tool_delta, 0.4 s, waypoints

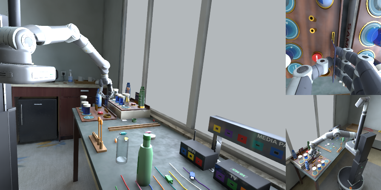R -306 270 1438, 12 99 1, 88 -11 47, 0, tips 0 -12 175, 30 9 177, 0 9 178, -30 9 178. Base. Camera 421, 1 15 99, 100 -8 0

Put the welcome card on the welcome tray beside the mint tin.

R519506514499501500501t500511495i500495498m500494498r500495498 B500500500
